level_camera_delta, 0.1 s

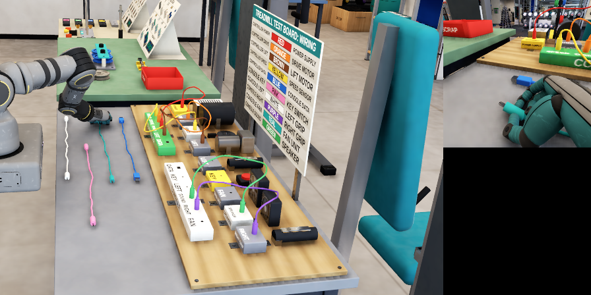R -382 742 1949, -17 71 68, 97 0 24, 1, tips 15 29 89, 16 47 90, 5 37 58. Base. Camera 1542, 3 38 92, 100 -7 0

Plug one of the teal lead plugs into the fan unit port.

R501500500500500500499t502514494i502488493m500500497 B500500500
